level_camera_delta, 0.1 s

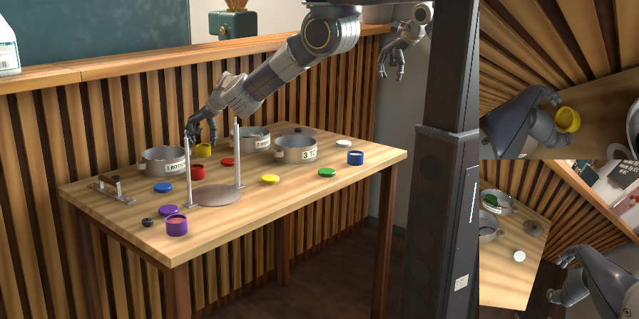R 496 324 1677, 0 100 0, -50 0 87, 53, tips 15 13 124, 24 81 125, 6 81 125, -10 40 66, -22 39 59. L -140 527 1643, -1 100 0, 91 1 -42, 65, tips 15 -7 124, 24 -87 125, 7 -87 125, -10 -41 66, -21 -39 59. Base. Camera 579, -1 34 94, 100 2 0

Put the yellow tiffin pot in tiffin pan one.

R500500500500500500499t500500500i500500500m500500500r500500500l500500500 L500516500500500500501t500500500i500500500m500500500r500500500l500500499 B500500500
